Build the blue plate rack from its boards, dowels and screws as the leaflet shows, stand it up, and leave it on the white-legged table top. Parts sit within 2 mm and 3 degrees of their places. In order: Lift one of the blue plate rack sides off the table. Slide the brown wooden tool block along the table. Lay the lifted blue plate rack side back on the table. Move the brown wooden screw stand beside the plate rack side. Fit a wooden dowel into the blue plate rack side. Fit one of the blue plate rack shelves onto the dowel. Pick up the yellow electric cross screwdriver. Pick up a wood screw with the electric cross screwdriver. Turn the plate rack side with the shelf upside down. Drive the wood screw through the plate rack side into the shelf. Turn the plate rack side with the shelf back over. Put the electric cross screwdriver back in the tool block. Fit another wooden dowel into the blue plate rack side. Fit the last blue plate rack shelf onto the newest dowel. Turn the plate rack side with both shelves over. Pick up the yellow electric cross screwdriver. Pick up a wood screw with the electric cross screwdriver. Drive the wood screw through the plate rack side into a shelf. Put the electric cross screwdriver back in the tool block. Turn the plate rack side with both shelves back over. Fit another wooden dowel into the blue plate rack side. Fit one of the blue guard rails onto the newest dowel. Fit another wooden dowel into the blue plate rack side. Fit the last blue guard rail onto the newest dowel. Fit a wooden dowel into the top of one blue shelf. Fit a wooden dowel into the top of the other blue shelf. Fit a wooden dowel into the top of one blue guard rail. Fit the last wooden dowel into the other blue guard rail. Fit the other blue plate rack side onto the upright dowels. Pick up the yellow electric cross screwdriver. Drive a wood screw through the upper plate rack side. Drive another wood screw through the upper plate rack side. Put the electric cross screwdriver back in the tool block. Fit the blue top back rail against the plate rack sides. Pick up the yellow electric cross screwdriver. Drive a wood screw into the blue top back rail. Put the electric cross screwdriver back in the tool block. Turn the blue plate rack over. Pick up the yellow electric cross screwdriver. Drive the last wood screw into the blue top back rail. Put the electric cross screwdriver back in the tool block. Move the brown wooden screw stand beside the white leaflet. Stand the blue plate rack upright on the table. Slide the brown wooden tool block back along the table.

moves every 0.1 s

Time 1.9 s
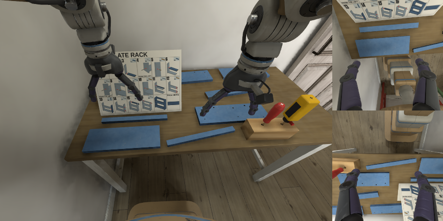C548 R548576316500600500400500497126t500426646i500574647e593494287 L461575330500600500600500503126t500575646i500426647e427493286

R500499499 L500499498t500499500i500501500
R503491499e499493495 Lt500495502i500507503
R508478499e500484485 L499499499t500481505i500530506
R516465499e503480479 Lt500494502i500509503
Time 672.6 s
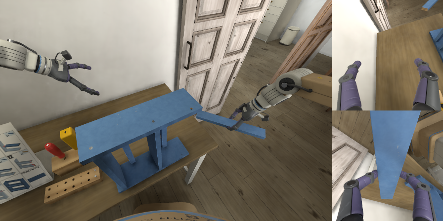C548 R582637351469594515459501409042t500473645i500532645e616549291 L422586371552570549542529414126t500572646i500428647e380539281

B499501418
B498501420
B498501420
L500498497 B499500425
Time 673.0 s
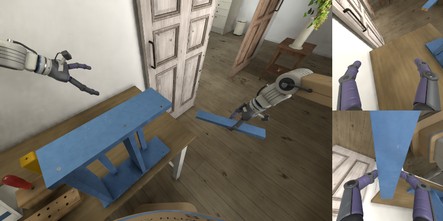C548 R582637351469594515459501409042t500473645i500532645e614549294 L422586371552570549542529414126t500572646i500428647e378539277

B499500427
B499501432
B499501435
B498500439
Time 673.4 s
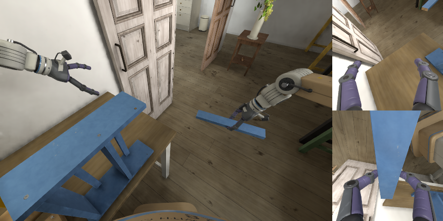C548 R582637351469594514459501409042t500473645i500532645e615549293 L422586371552570549542529414126t500572646i500428647e378539278

B498500442
B499501448
B499501454
B499500459
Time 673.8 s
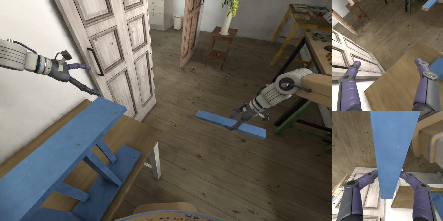C548 R582637351469594514459500409042t500473645i500532645e615549293 L422586371552570549542529414126t500572646i500428647e379539279

B500500463
B500500469
B499500476
B499500482
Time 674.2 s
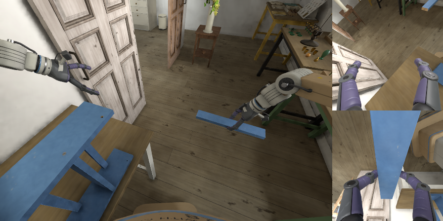C548 R582637351469594514459500409042t500473645i500532645e615549291 L422586371552570549542529414126t500572646i500428647e379539280

B500500487
Rt500536483i500446470 B500500493
hold
hold
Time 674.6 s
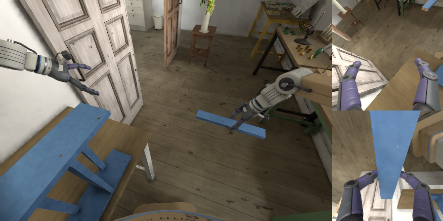C548 R582637351469594514459500409042t500473645i500532645e616549291 L422586371552570549542529414126t500572646i500428647e380539281

R498496496500501500500 L501497498501502501500
R491489487498507503500 L507492497507510506500
R482481477496514507500 L514485496513519512500
R472476468494520510500 L519478495519527518500
